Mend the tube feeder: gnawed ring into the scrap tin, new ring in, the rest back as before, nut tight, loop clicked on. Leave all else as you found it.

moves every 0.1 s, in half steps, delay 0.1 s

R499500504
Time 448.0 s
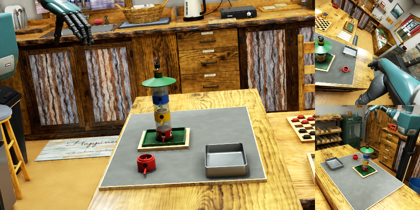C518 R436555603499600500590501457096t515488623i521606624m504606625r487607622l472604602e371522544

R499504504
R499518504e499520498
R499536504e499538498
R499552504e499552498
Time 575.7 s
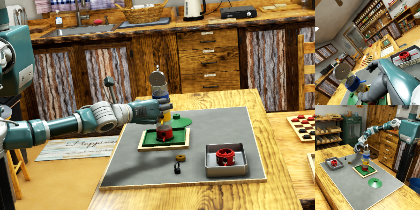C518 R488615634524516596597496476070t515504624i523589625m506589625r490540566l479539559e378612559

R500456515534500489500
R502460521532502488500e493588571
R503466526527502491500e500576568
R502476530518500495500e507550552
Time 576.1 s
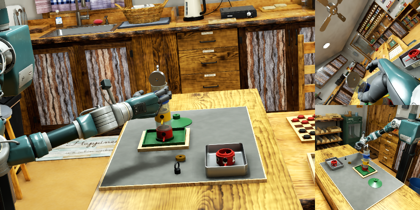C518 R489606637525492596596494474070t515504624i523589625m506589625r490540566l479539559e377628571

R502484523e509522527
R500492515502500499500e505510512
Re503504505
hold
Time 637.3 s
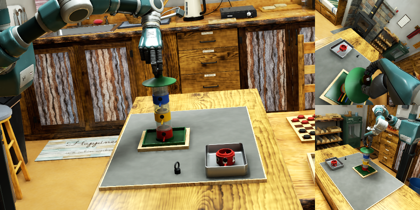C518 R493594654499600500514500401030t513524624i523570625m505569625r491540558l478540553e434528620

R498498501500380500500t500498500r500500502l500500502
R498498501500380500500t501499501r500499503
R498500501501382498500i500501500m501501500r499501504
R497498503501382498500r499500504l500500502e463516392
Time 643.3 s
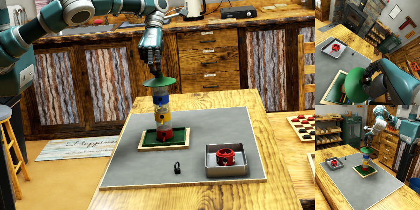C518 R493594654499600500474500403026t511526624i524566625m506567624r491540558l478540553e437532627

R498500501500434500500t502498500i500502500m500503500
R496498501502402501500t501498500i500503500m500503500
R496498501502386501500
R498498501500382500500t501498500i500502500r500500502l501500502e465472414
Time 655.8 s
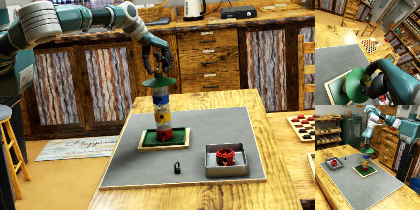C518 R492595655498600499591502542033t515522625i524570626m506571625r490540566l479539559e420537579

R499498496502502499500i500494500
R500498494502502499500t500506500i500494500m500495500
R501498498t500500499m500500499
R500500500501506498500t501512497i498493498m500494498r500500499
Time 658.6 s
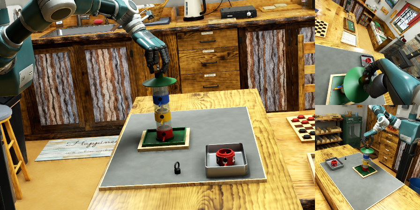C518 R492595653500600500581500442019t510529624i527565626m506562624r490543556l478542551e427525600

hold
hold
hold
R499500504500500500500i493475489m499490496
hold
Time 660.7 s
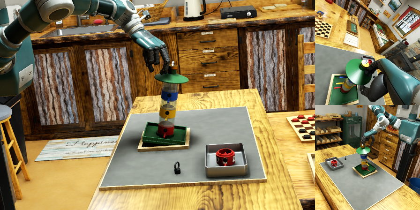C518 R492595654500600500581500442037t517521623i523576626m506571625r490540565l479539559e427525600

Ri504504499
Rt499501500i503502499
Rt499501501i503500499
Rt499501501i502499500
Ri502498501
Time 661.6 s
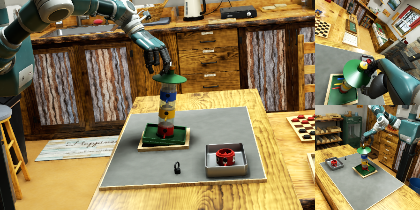C518 R492595653500600500580500441036t515522624i525573625m506572625r490540566l479539560e427525600

R502464509
R500452508
R498452506500498500500
R498462506
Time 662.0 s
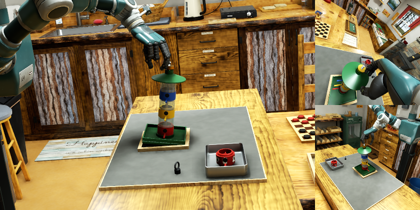C518 R492588653500600500580500441038t515521624i524574625m506573625r490540566l479539560e425522601

R497480503i499499500
hold
hold
hold
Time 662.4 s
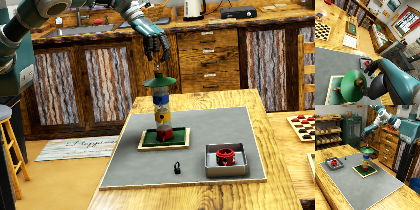C518 R493584654500600500581500441038t515521624i524574625m506573625r490540566l479539560e425521601

hold
R499500504t500499500
Rt500494501i499507501m499492496
Rt500483502i496519502m499478482
Rt500474500i493527499m499471462
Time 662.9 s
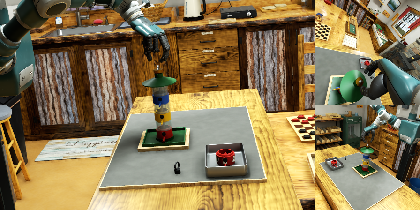C518 R493584654500600500581500441039t515519625i524575626m506572624r490540566l479539560e424521600

Rt500475498i494523497m500482462
Rt500484497m500494471
Ri497505498m501499487
Rm501499494
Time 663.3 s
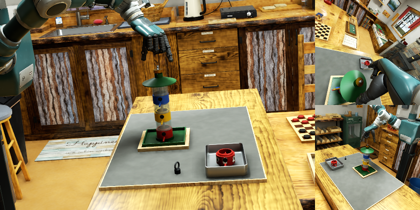C518 R493584654500600500581500441070t515489624i517605624m505544579r490540566l479539560e424521600

Rm501499497
hold
hold
hold
R499506487t500508501i500490502
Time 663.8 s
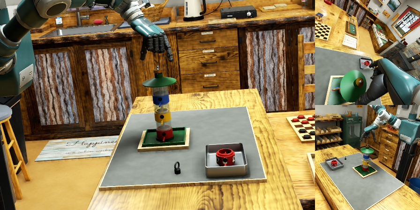C518 R493584654500600500581500441071t515488623i515606624m506543575r490540566l479539560e424521600

R502516471500502500500t500513501i500484502
R506530446500504500500t500515501i500484501
R509540428500506500500t500512500i500488500
R511548416500508500500t500512500i500489500
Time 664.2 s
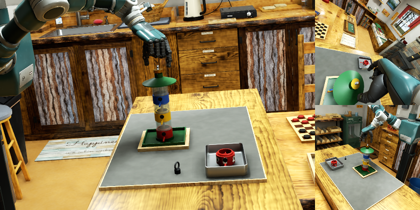C518 R494590644500600500579500439046t515504624i515587625m506543575r490540566l479539560e423525594

R511552414500508500500t500513500i500488500e488528451
R511558414498508499500t500512500i500488500e487528455
R511560416498506499500t500510500i500488500
R510564418498508499500t500509500i500488500
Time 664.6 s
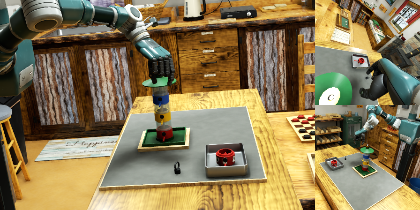C518 R497601626500600500576500435024t515518624i515572626m506543574r490540566l479539560e421531584

R509566420500508500500t500509500i500494500
R511570422500508500500t500509500i500495500e495552459
R510572424500508500500t501512497i502485496m500500499r500500499l500500499e495562457
R509576428498508499500t500501500i500498500m500501500r500499500l500501500
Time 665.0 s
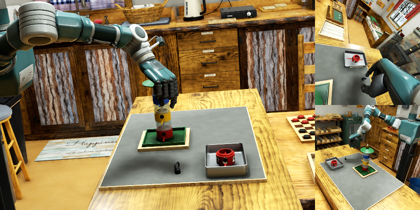C518 R499614611499600500573501432011t515528625i515565626m506543574r490540566l479539560e419537578

R509576430499508498500t500504499i500496499r500499500
R508578432501506498500t502520493i503483493m500500498r500500498l500500499e495564472
R508578434500506500500t500500501i500503501m499500500r500501500l500499500e495568474
R506582441500506500500t499494502e498558483
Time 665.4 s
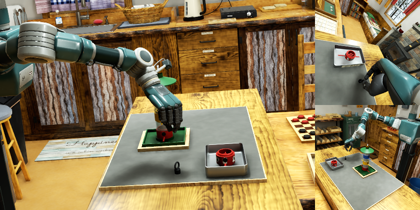C518 R501632595499600500569501428000t516539622i517552622m506544573r490540565l478539559e418552570

R506576454498506499500i498511503m500500501r500500501
R504560472
R499542487
R499522498501500498500
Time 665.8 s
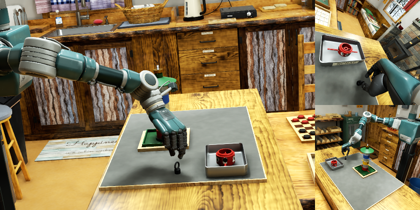C518 R502645588499600500567500426007t515531624i515562625m506544574r490540566l478539559e419559570

Ri500501500
hold
hold
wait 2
R497512503
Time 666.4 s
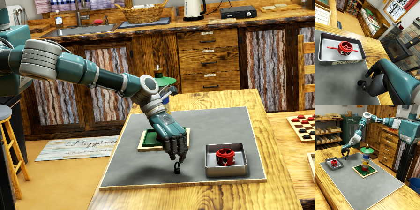C518 R502646588499600500567500426008t515530624i515563625m506544574r490540566l478539559e419560569

R495526503t500503500i500498500
R495536503t500505500i500496500
R498530501i500496500
R498518501t500504500i500495500e502518501
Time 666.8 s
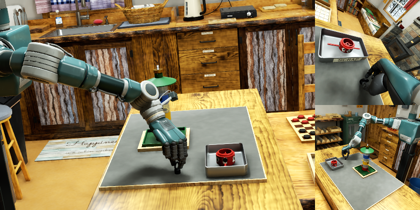C518 R502652588499600500567500426002t515534624i516560625m506544574r490540566l478539559e421563570

Rt500504500i501495500e499514498
Rt500504500i500499500
Rt500505500
Rt500506500i500501500
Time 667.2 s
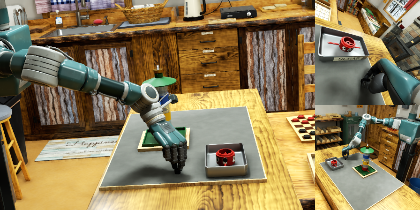C518 R502652588500600500567500426000t515537625i516558626m506544574r490540566l478539559e420564570

Ri500498500
R498502501t501507497i501490497m500500499r500500499l501501499
Rm500500498r500500498l501501498
Rt501509497i502488497m500500497r500500497
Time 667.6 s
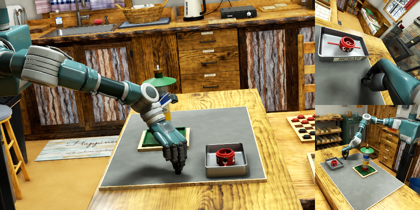C518 R502652588500600500567500426000t515541624i516556625m506544574r490540565l479539559e420564570

Rt501509497i502490497m500500497l500500498
Rt501511496i502489496m500500497r500500497l500500498
Rm500500497r500501498
Rt501507498i501493498l500501499
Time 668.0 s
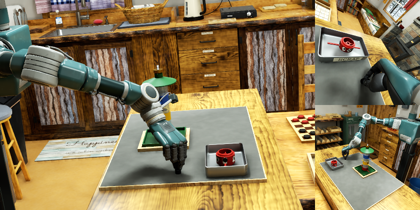C518 R502652588500600500567500426000t515541624i517554625m506544569r490541561l479540556e420564570

R497494503
R497478503
R496450514500498500500
R494422531500494500500t501506498i501494498m500500501
R491404549500490500500t501508497i501492497
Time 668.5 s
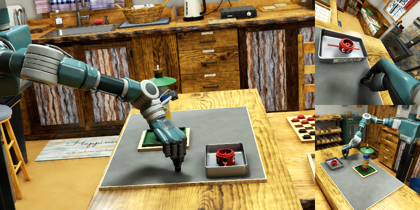C518 R502646589500600500568500427000t515543624i517552625m506544568r490541561l479540555e419560569

R489402561500486500500t501509497m500500499
R489404570500484500500t502510497i502490496m500500499r500500499l500500499
R489406572500482500500t502511496i502489495
R488406573500482500500t502512495i502488495m500500499r500501498e500452515
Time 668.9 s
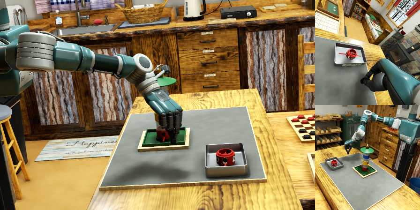C518 R500627601500600500575500433000t515543624i517552625m506544568r490541561l478540555e417551569

R488408575500482500500t502513495i502487495l500500499
R489408580500482500500t502514495i502487495m500500498
R488412582499482502500t502514494i502486493r500500499l500501499
R488414584499484502500t503516494i502485493m500501498r500500499l501501499
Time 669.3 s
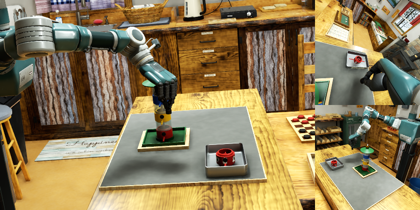C518 R498608616500600500583500444000t514544623i517551625m506544566r490542559l478540554e418542574

R487418586500484500500t504517493i503483492r499501498l501501499
R487420588500482500500t504518492l500500499
R486422589500482500500t504519492i504481491m500500499l500500499
R485426591500482500500
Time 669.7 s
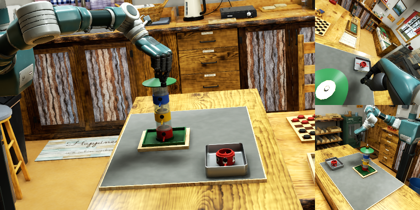C518 R496592633500600499589500454000t514545623i517551625m506545565r490543557l478541553e421534581

R485432593502484501500e514462549
R488450584502486501500t504519491m500500498r500501499l500500499
R490472568500488500500
R492500544500492500500
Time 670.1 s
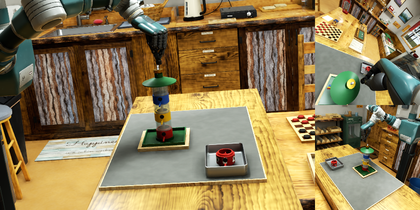C518 R494580650500600500593500464000t514545623i517551625m506545563r490543557l478541552e424528590

R496518522
R498522508
R498512501
hold
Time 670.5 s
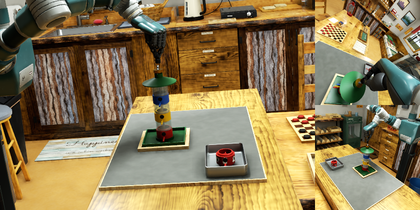C518 R493582654499600500594501466000t514545623i517551625m506545563r490543556l478541551e425529592

hold
hold
hold
hold
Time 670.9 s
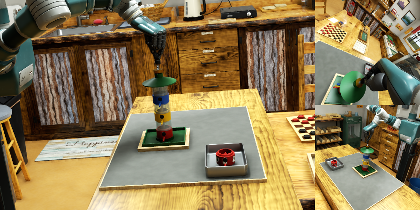C518 R493583654500600500594500466000t514546623i517551625m506545563r490543556l478541551e425529591

R497500503501500498500
R495500503501500496500
R495502503501500496500
R495500503501500496500
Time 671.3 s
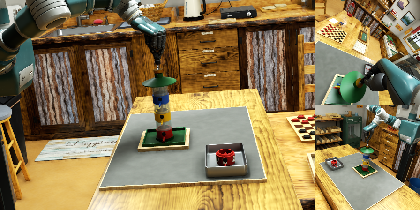C518 R493583654501600501594500466000t513546623i517551625m506545563r490543556l478541551e425529591

R495500503501500496500
R495500503501500496500
R495502503501500496500
R495502503503500497500
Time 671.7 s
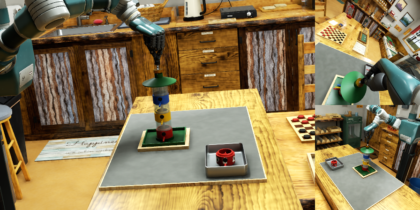C518 R493583654504600502594497466000t513546623i517551625m506545563r490543556l478541551e424529590

R495504503503500497500
R497506503
R497510503
R497508503t506518492r500500499
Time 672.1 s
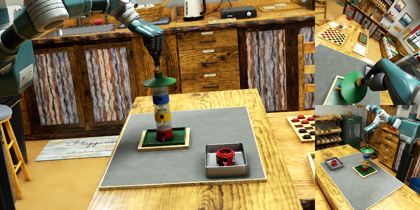C518 R492584654505600503594496466000t513546623i517551625m506545563r490543556l478541551e424530589

hold
hold
hold
R498504501
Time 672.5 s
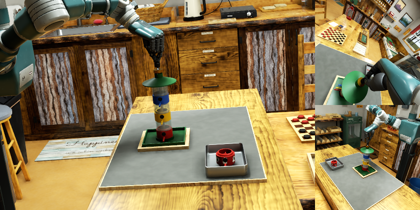C518 R492585654505600503594496466000t513546623i517551625m506545563r490543556l478541551e424530589

R498510501
R498514501
R498516501
R498522501
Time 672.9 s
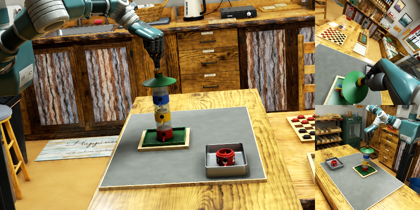C518 R492586654506600503594495466000t513546623i517551625m506545563r490543556l478541551e424531589

R499526502
Rt505519491
R499526502
hold
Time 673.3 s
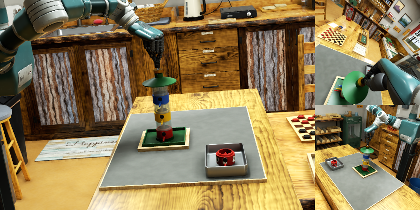C518 R492586654507600503594495466000t513546623i517551625m506545563r490543556l478541551e424531589

hold
R498530501
R498532501
R498534501
R498534501
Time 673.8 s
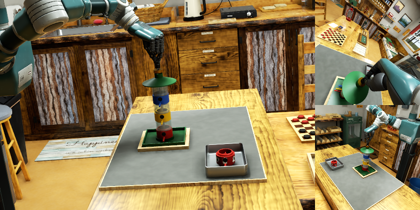C518 R492586655507600504594494466000t513546623i517551625m506545563r490543556l478541551e425531589

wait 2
R499524502
R499514502
R499504502
R499496504t505519492
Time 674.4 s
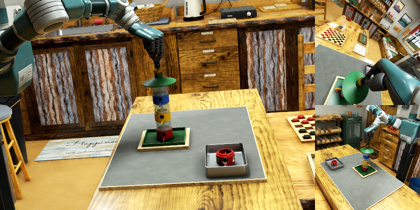C518 R492586655506600503594495466000t513546623i517551625m506545563r490543556l478541551e425531589

R499494504
R497494503
hold
R497494503
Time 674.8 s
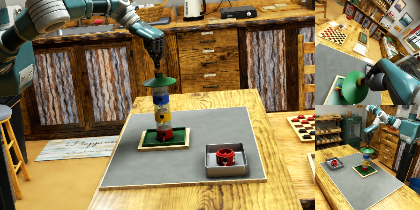C518 R493586655505600503594496466000t513545623i517551625m506545563r490543556l478541551e424531589

hold
hold
R497498503
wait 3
Rt503512495i502488495
Rt500502499i500498499
Rt500499500i500501500
Rt500496500i500503500m500500501r500499501l500500501
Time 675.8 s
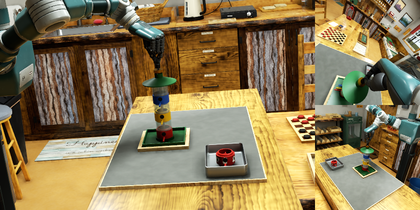C518 R493586655505600503594496466000t512544623i517552625m506545563r490543556l478541551e424531589

Rt502490500i500509500m500499505r500498503
Rt503489500i499509500m500499504r500497505l501498505
Ri499508501m500499507r500499506l501499503
Rm500500504r500499504l501498504
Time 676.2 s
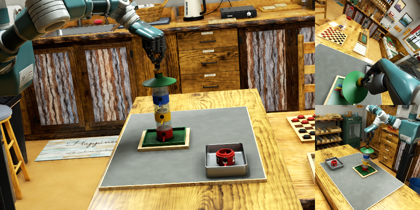C518 R493586655505600503594496466003t514534623i516561625m507544567r490541560l478540554e424531589

R498494501t501494501i499505501m500501504l501498503
R496478501t501492501i499508500m500500502r500500502l501499503
R494458500m500500502r500500502
R490438499m500500502r500500502
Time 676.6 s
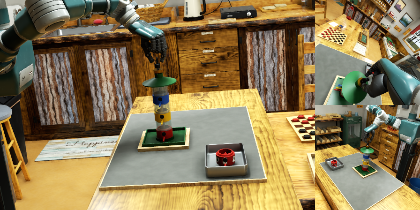C518 R492583654505600503594496466014t515526624i515568626m507544572r490540564l479538558e423529589

R478428496r500500502l500500501
R457426490m500500502
R438432483
R429444481l500501501
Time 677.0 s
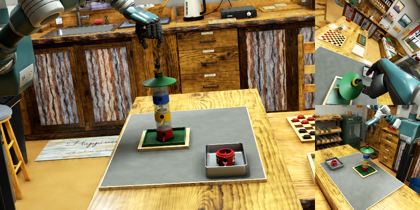C518 R487569653505600503594496466018t515524624i515571626m507544574r490540566l479538559e417524586

R432456482
R449472488
R469482494
hold
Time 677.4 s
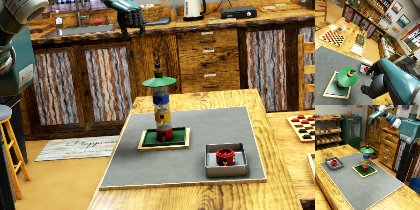C518 R475561649506600503594496466018t515524624i515571626m507544574r490540566l478539560e411521581

R495498503
R497500503
hold
hold
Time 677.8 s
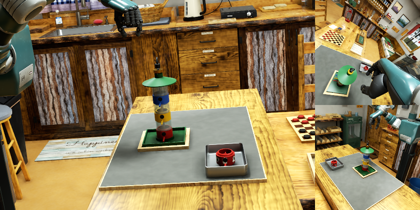C518 R474561649505600503594496466018t515524624i515571626m507544574r490540566l478539560e411521581

hold
hold
hold
hold
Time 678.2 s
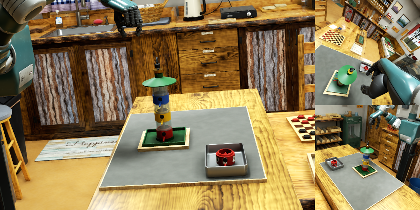C518 R474561649505600503594496466018t515524624i515571626m507544574r490540566l478539560e411521581

hold
hold
hold
hold
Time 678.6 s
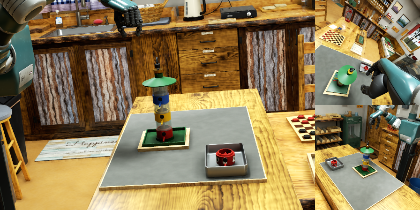C518 R474561649505600503594496466018t515524624i515571626m507544574r490540566l478539560e411521581

done
